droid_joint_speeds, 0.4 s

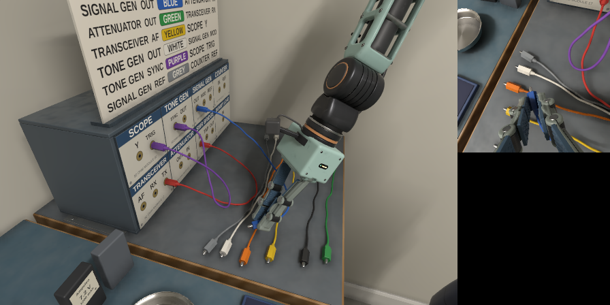R joints 40 48 48 137 38 -13 -100, 427 134 60, 29 39 -87, 81 -59 1, 14. Torso joints 443. Camera 235 477 440, 54 -67 -51, -79 -62 -3

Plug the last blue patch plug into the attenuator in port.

[0.69, -0.04, 0.24, 0.25, 0.05, -0.40, 0.39, 1.00, 0.000]
